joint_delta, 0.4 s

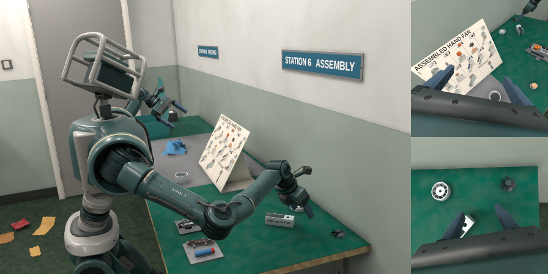R joints 56 32 -51 79 -132 73 20, 638 -205 76, 49 13 -86, 25 -97 0, 69. L joints -17 57 65 123 101 -90 135, 350 421 316, 71 -40 -58, -68 -61 -41, 110. Torso joints 374. Base. Camera 38 -1219 694, 25 93 -28, 96 -28 -7

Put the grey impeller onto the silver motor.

R570426504266457433502500 B500500500
